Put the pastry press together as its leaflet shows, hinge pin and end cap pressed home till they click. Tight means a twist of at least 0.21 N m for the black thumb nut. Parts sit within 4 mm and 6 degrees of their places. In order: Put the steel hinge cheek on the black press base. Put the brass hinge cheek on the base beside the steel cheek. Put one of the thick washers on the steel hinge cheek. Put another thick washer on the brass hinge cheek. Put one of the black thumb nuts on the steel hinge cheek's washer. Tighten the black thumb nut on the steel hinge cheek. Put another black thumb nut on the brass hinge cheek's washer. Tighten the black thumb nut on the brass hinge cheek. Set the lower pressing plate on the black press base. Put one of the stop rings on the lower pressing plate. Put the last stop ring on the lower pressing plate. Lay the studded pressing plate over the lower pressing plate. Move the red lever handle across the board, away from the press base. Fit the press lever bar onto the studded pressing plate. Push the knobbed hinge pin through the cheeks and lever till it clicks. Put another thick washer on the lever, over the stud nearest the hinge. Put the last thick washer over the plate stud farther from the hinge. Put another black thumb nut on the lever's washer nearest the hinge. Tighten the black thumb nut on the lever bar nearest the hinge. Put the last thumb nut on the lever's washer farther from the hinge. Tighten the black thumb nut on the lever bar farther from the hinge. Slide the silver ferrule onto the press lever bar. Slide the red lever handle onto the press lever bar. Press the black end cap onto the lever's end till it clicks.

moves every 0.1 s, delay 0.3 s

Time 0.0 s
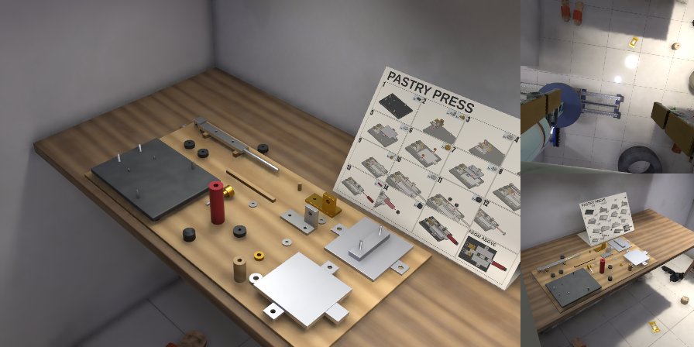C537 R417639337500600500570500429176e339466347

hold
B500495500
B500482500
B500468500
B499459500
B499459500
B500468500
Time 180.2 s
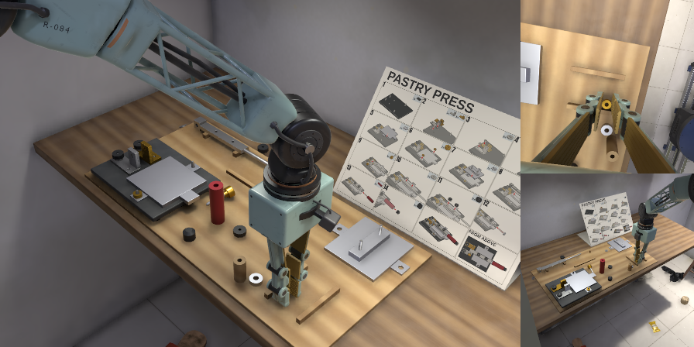C537 R511698433500600500431500428019e422546396

R475463549499482501500
R472461552499480501500
R473465553500480501500
R473474553500480501500
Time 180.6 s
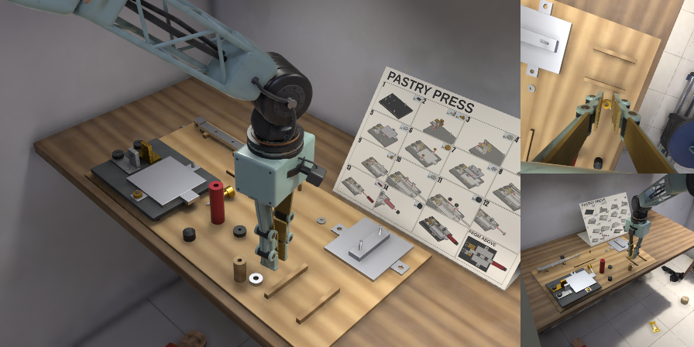C537 R504685446501600500445501416019e415537402

R473483553500480502500
R473493553501480502500
R473499553501480501500
R473500553501480500500
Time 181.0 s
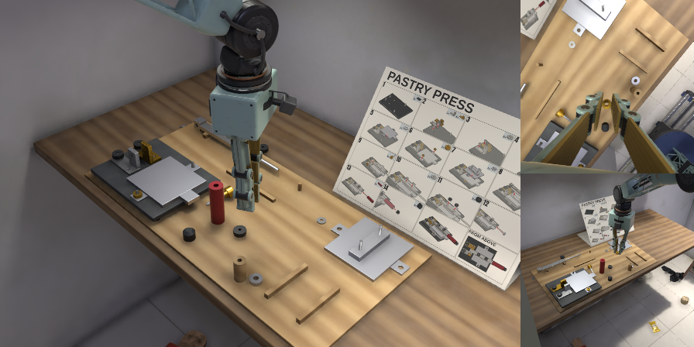C537 R492671469501600499473499404019e404530414

R472501553501480500500
R473504553501480500500
R473510552501480501500
R473519552501480501500
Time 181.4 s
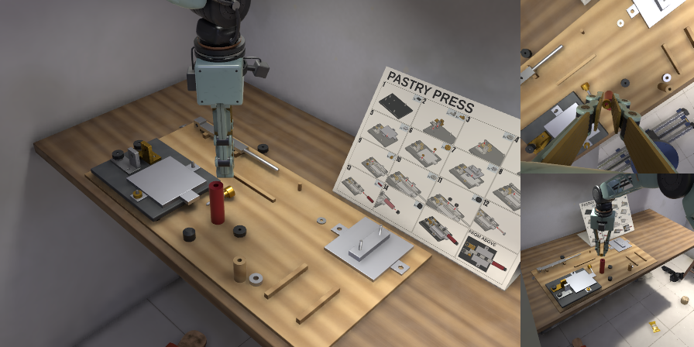C537 R480670492501600499504499400019e397532427

R474526551502481500500
R478532543502484500500
R483530532502488500500
R491522519502493500500
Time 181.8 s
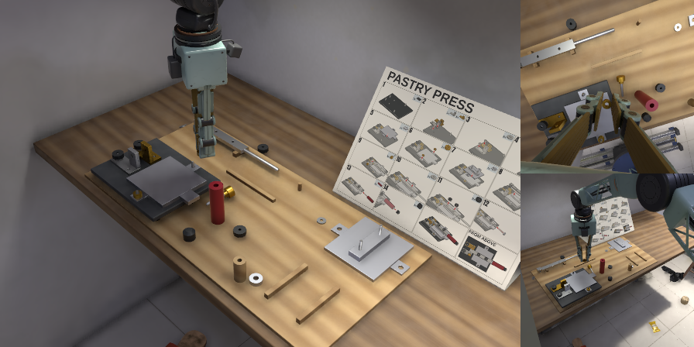C537 R468676515500600498534498406019e391541440

R497513508502497500500
R500506501502499500500
hold
hold
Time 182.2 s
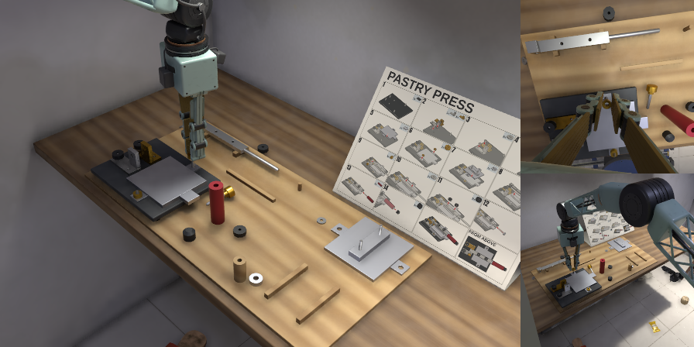C537 R461687527500600498548498412019e388552451

hold
R500502500
R500503500501500500500
hold
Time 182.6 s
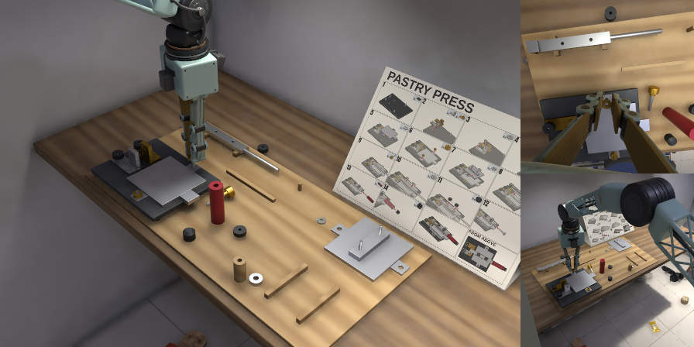C537 R462688527500600500549500413019e388552450

R500501500
R500503500
R500505500
R500505500
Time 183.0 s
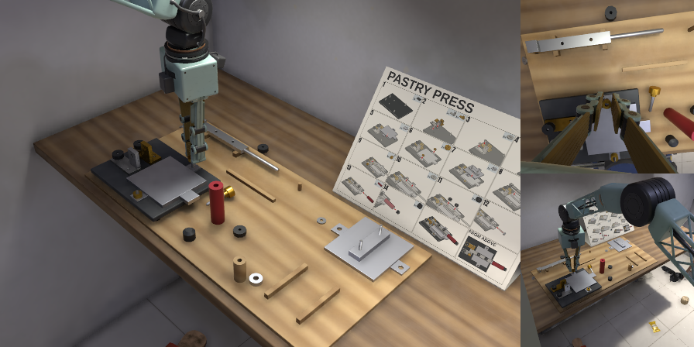C537 R462689527500600501549501413019e388552450

R500505500
R500505500
R500505500
R500505500
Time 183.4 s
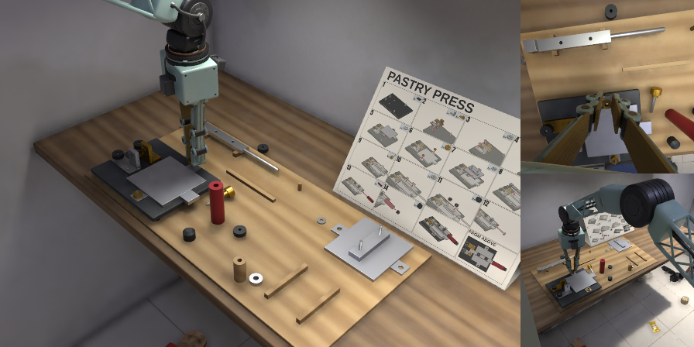C537 R462691527500600501549501413019e389553450

R500505500
R500503500
R500502500
hold
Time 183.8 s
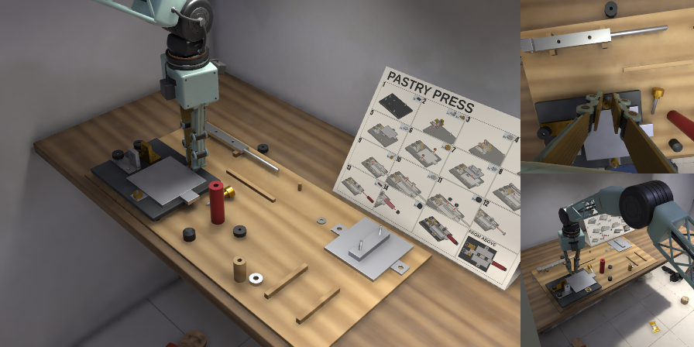C537 R462693527500600501549501413019e389554451

hold
R500500500500500500510
R500500500500500500509
hold
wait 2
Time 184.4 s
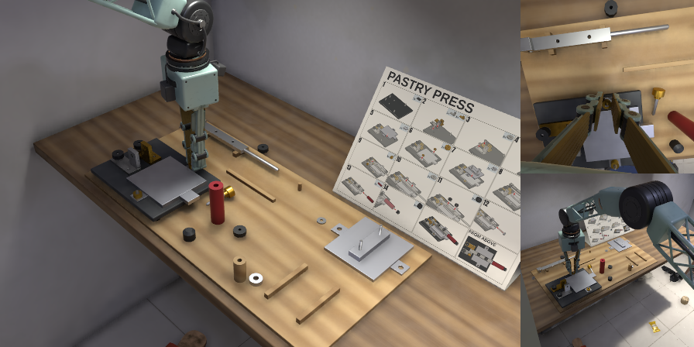C537 R462694527500600501549501413019e389555451

hold
R500491500500500500516
R501482499
R507478495500500499500
R515482489501499499500
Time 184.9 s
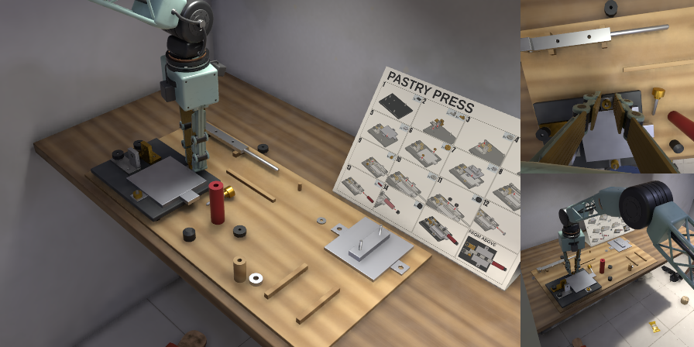C537 R462694527500600501549501413028e389555451

R526491481501498499500
R537496473502497498500
R544501469503496498500
R546500467503496497500
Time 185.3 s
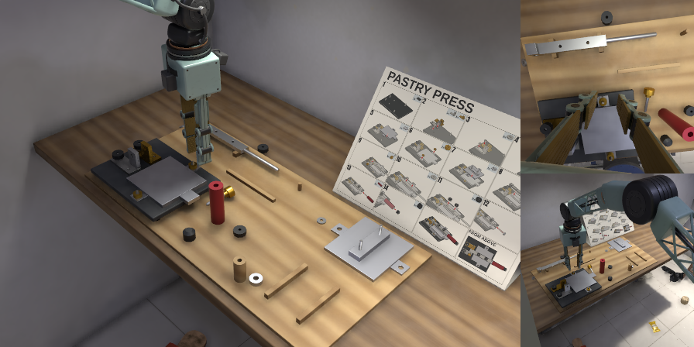C537 R465686525501600501549501413044e389549448

R547500467503496496500
R546500466502496496500
R547500466502496496500
R547500467502497496500
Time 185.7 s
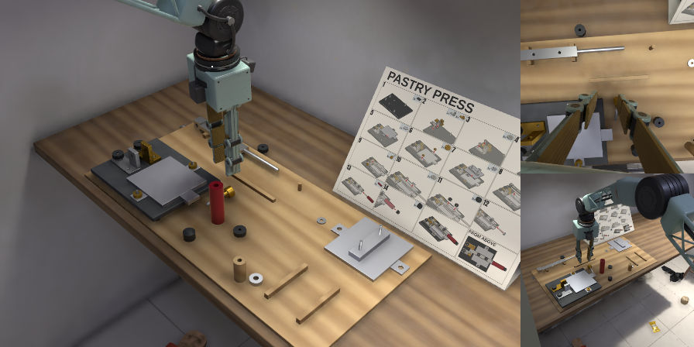C537 R483685512504600505554502416044e398550439

R546501466502497496500
R547500467503496495500
R547500467503496495500
R547500466502497495500
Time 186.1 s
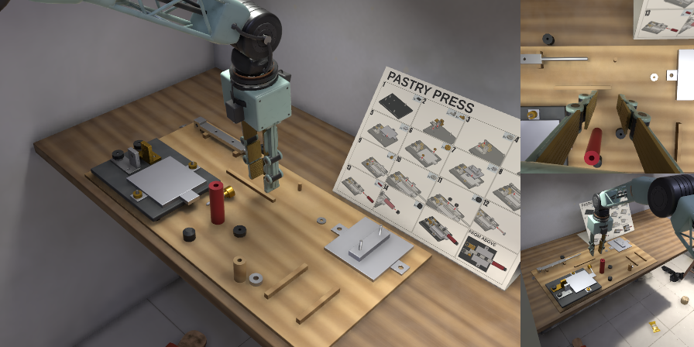C537 R503685498508599509559502419044e408553428

R547501467502497495500
R547500467502496495500
R546500467502496495500
R544502469502497495500
